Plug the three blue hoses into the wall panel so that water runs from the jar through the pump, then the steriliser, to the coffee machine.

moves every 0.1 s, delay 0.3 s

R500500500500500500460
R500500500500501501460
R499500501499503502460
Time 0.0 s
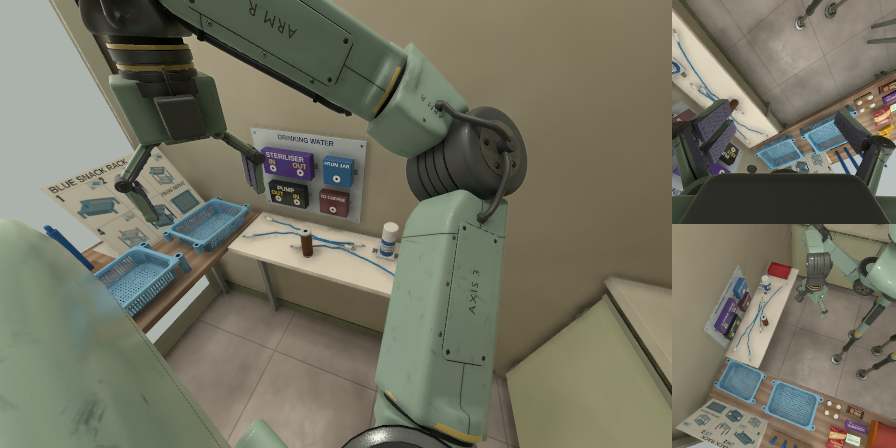C540 R457545315497600500421498439120e537530311 E536539

R499501502497506504460
R498502502496509507460
R498502502495511510461
R497502502494512511500
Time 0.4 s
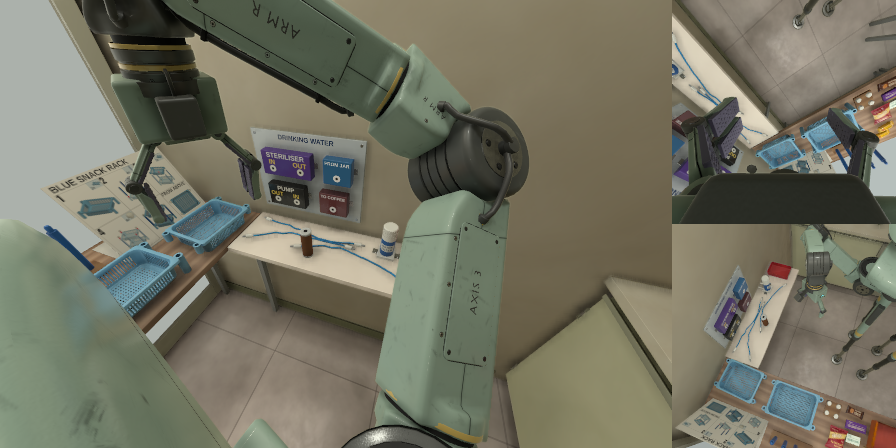C540 R457545316495600499419495441102e537530311 E536539

R497502503494513511500
R497502504494513511500
R497502504494513511500
R497502503494513511500
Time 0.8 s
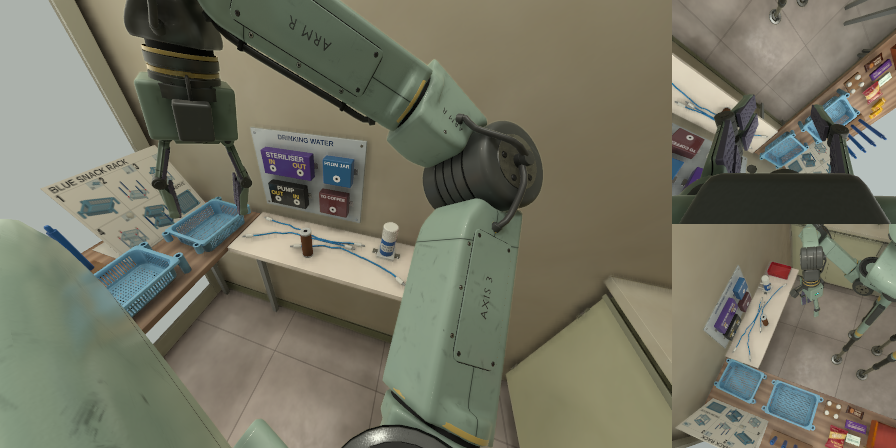C540 R456546316481598494413480456065e543533311 E536539

R497502503494513511500
R498501503494514511500
R498501503495513510500
R497502503495512510500
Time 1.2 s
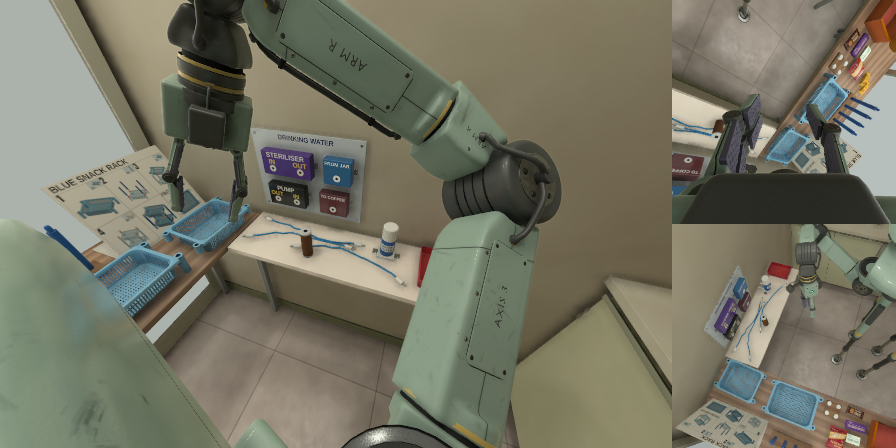C540 R454547318464593491410463475058e550538310 E536539

R497502503496510508500e512513499
R499501502497507505500
R499500501498503503500
hold
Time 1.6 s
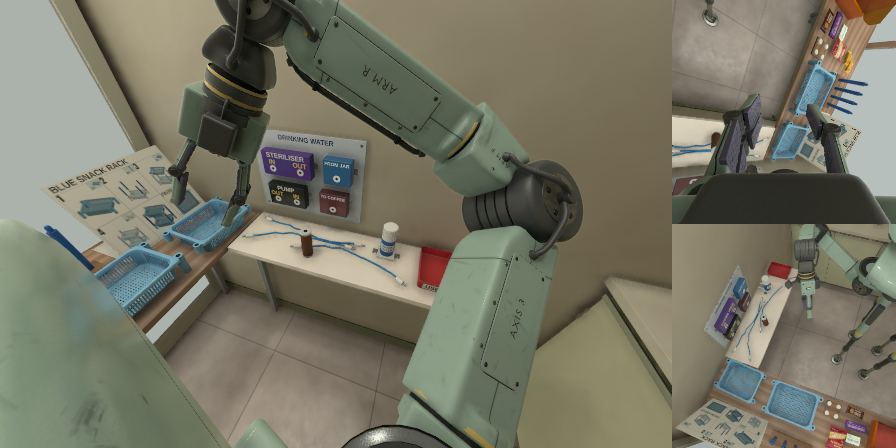C540 R453548319450586492414449495058e558543309 E536539

hold
hold
B499501503
B498503513
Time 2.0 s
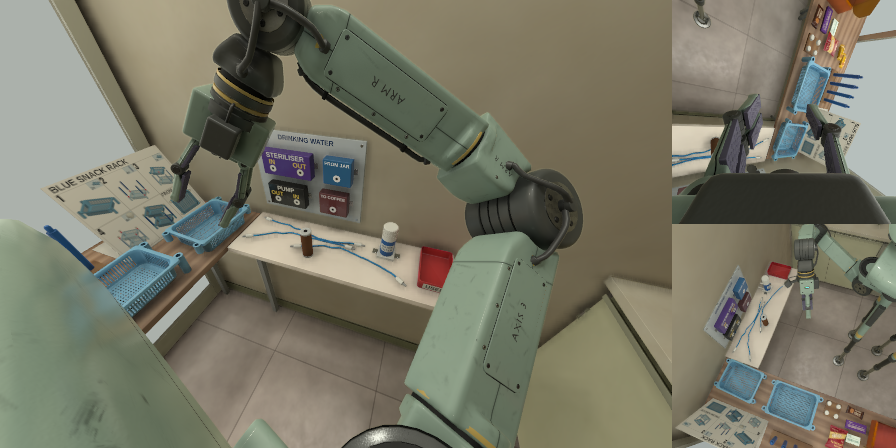C540 R453548320446584492416446499058e560546309 E536539

B495506526
B493510539
B490513550
B488515560
B486516568
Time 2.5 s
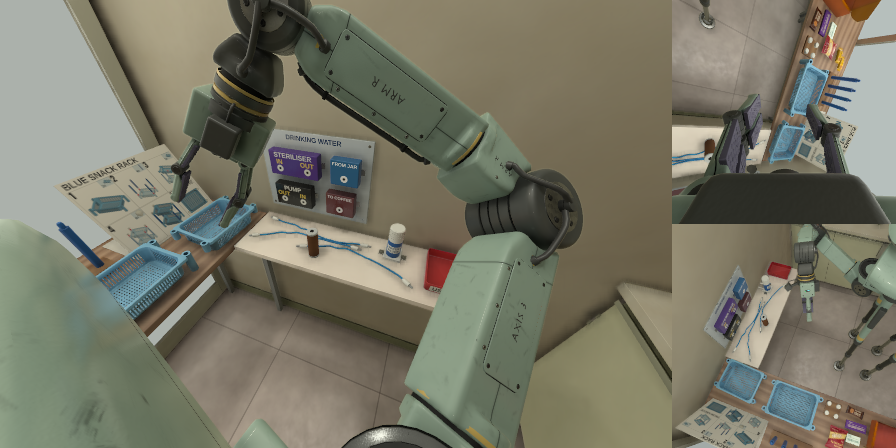C540 R453548320446584492416446499058e560546309 E536539

B485517573
B485518576
B484518578
B485517575
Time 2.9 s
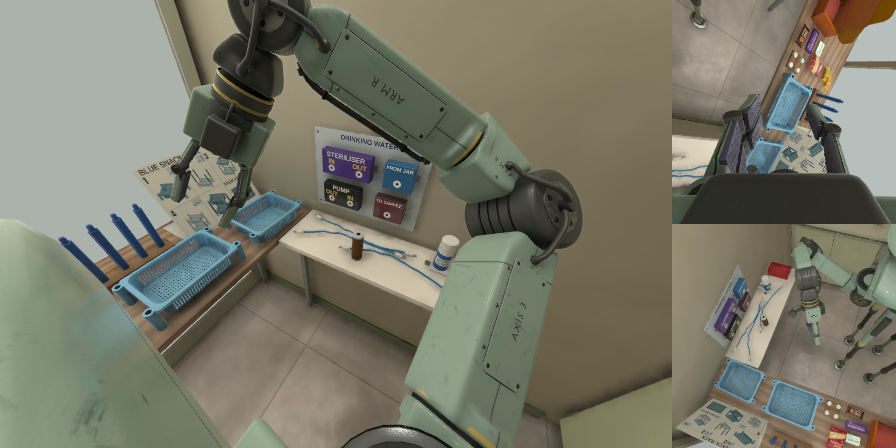C540 R453548320446584492416446499058e560546309 E536539

B486517571
B488515564
B489514557
B491511547
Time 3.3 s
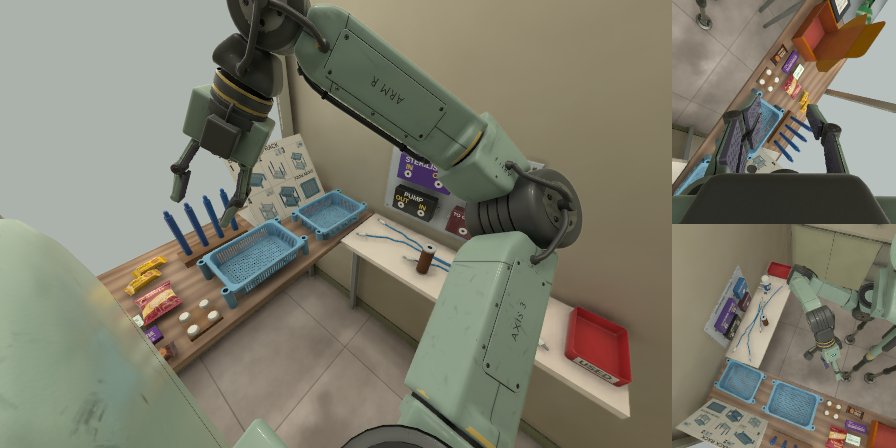C540 R453548320446584492416446499058e560546309 E536539

B493509535
B496505522
R501500500
hold
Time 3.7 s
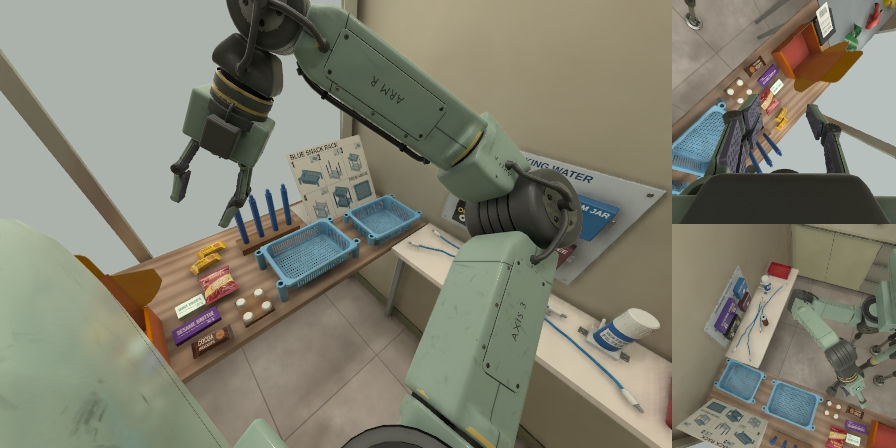C540 R453548320447584492416446499058e560546309 E536539

hold
hold
hold
E491500
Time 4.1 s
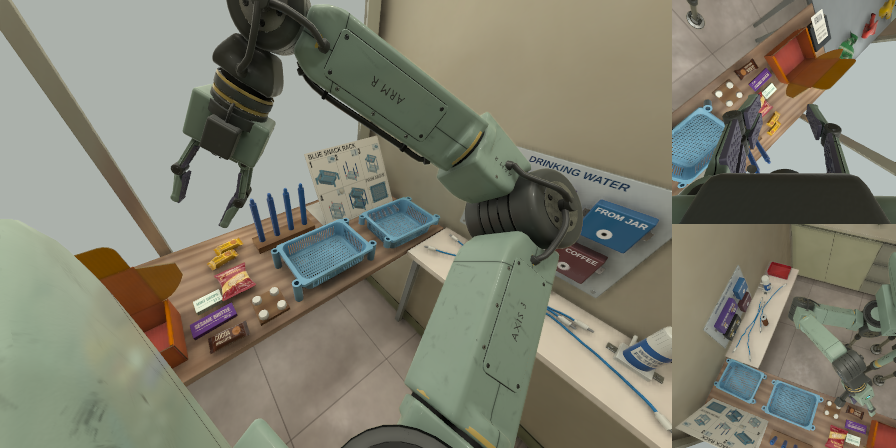C540 R453548320446584492416446499058e560546309 E536539

E467499
E434498
E400497
E375497
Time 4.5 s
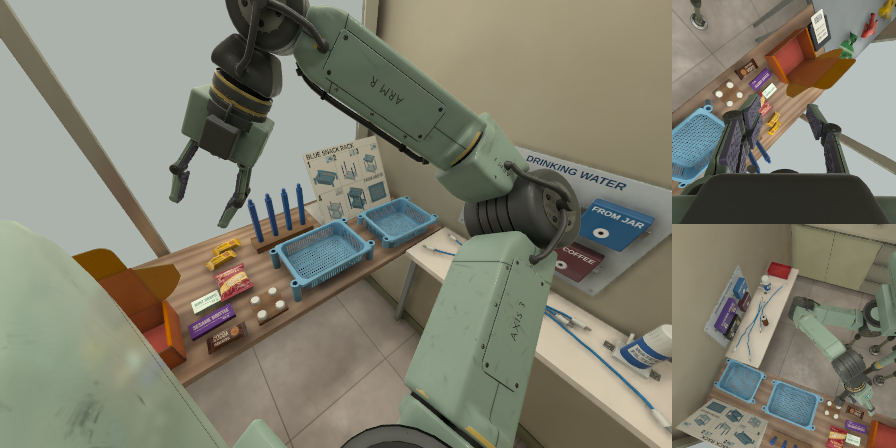C540 R450548318447584490416446496058e557546311 E534539

E364497
E369497
E388498
E422498
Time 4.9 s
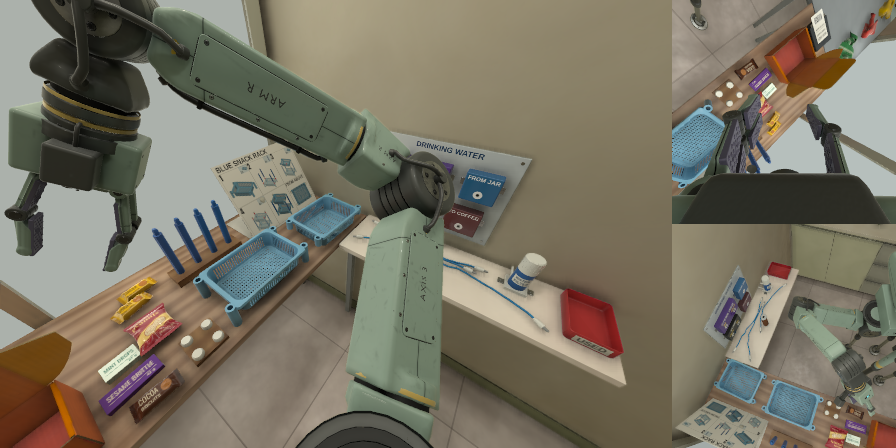C539 R415548286456584467426446460058e514546327 E508539

hold
hold
hold
hold
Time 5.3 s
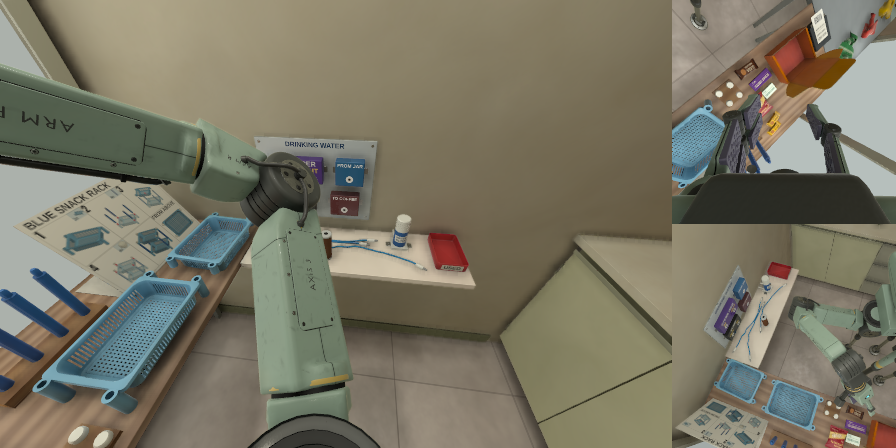C538 R399548249472584453447446434058e475546324 E485538

hold
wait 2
R498504507497503500500
R495509515493506500500
R493514525488509500500
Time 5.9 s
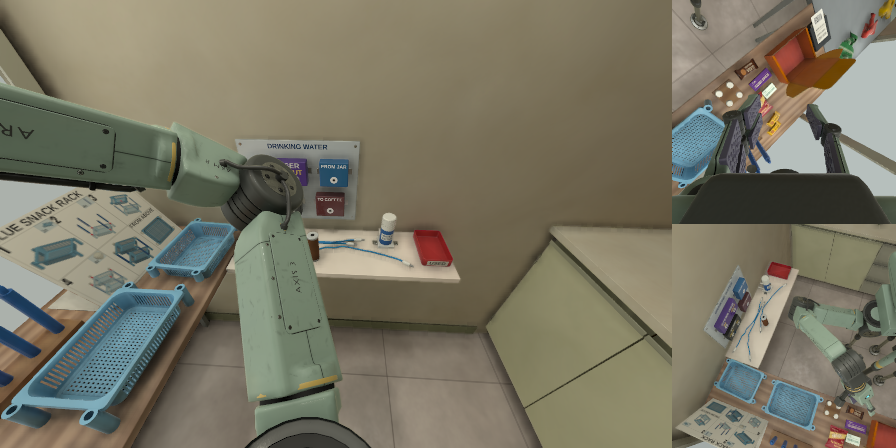C538 R399548246473584453449446433058e473546324 E484538

R492516530486511500500
R493515533485512501500
R495514533485513502500
R497513534485514503500
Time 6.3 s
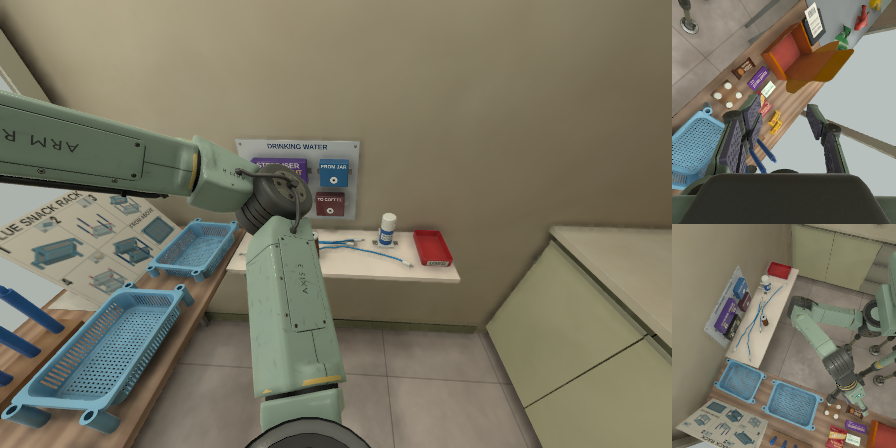C538 R397552252470579447444440442058e477553328 E484538

R498512533486513503500e529541508
R499510534486513504500
R501510535486514505500
R503508534487514505500
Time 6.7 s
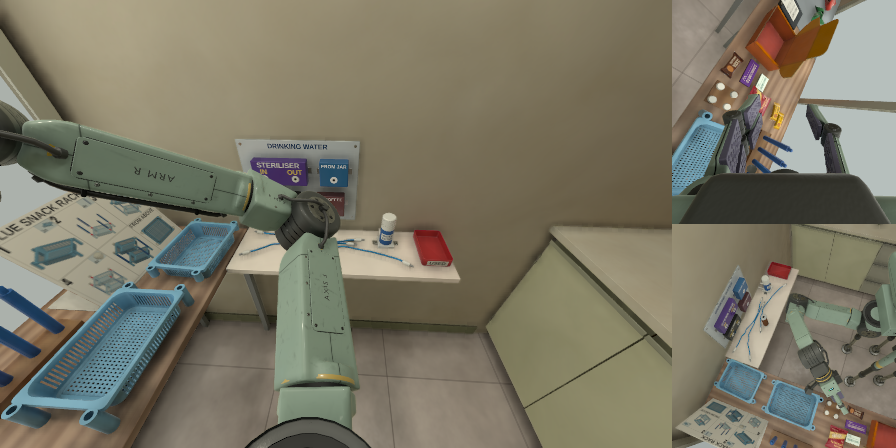C538 R395558267455564437437428471058e492573334 E484538

R504507534488514505500
R505506534488514505500
R508506535488514506500
R509505534488514506500
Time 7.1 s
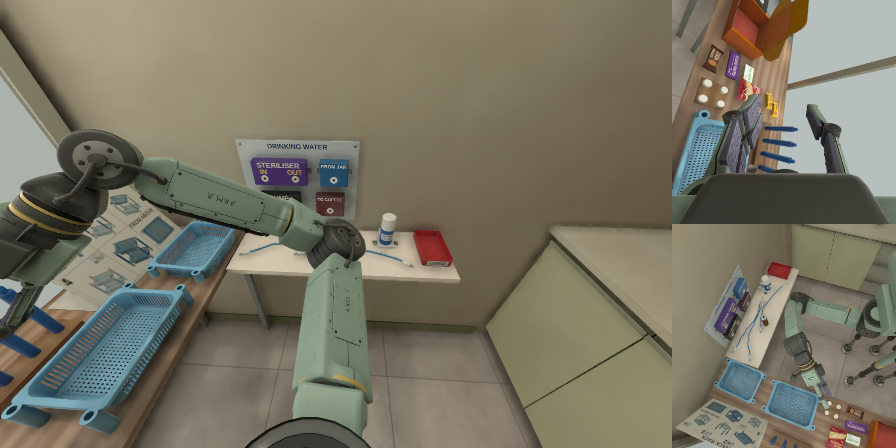C538 R395562280441550436439421495058e502585334 E484538

R510505534488515506500
R511504534489515506500e528533485
R513504534489515507500
R514503534490515507500
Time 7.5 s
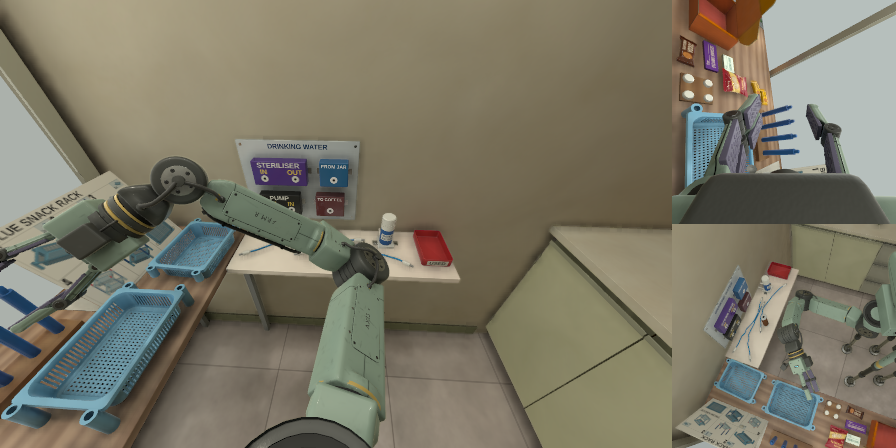C538 R398564296424531444448418524058e518602329 E484538

R516503533490516507500
R517502532490516507500
R518502532490516507500
R519502531491516506500
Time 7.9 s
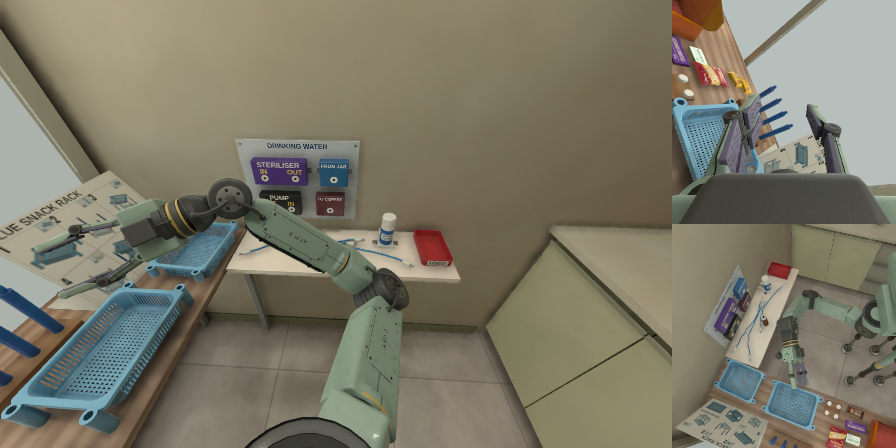C538 R403565308412517456462419544058e527612324 E484538

R520502529491516506500
R521501529491517506500e520517476
R521500528490517506500
R520499525490516506500
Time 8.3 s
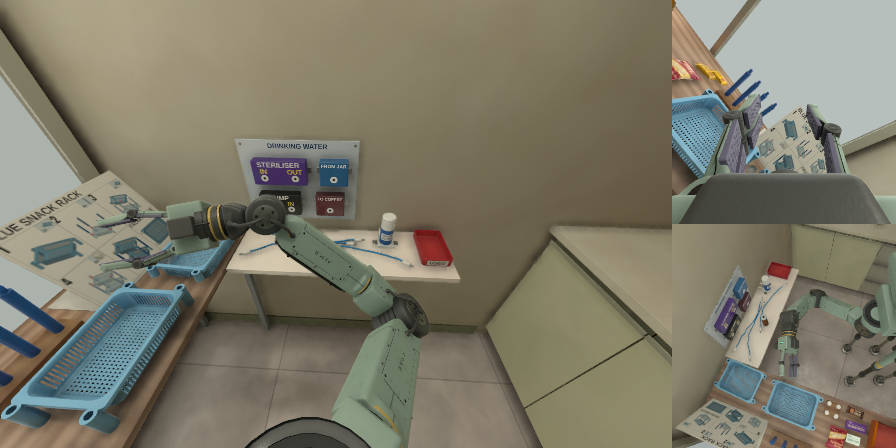C538 R411566323402502479485424563058e539623312 E484538

R519499524490516505500
R517498523490516504500
R514496521489516503500
R510495520487515502500e514487497
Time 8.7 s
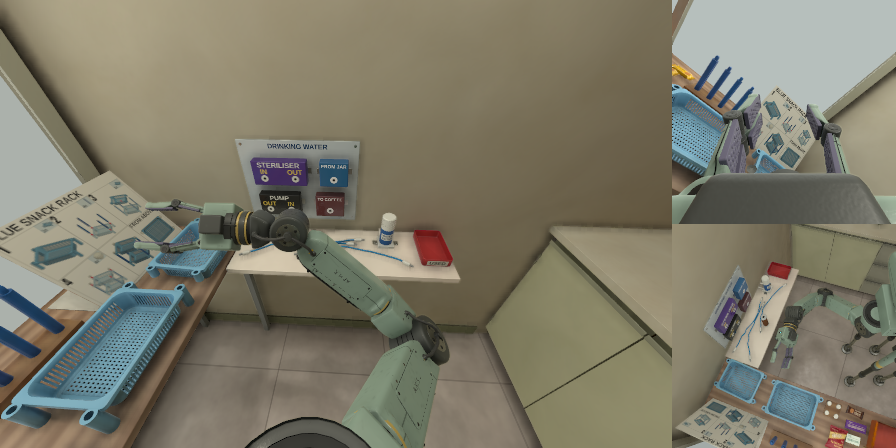C538 R420567334400492503508434575058e547627303 E484538

R506495519487514501500e502494503
R504496520486514500500e486508508
R504497521486514499500e472518512
R506500521485514498500e446538514
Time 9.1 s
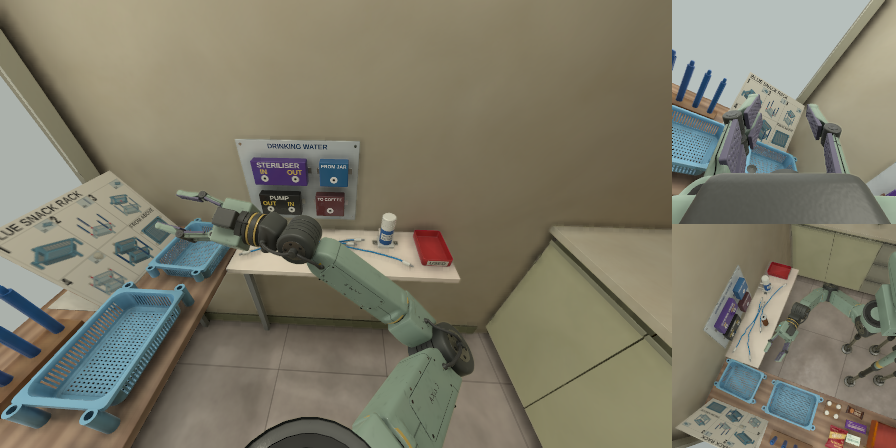C538 R425565343404491526527448581058e553623301 E484538

R508503521485514498500e421551512
R511508522485514498500e409549508
R513512522485514497500e415533504
R516515521485514496500e423520502
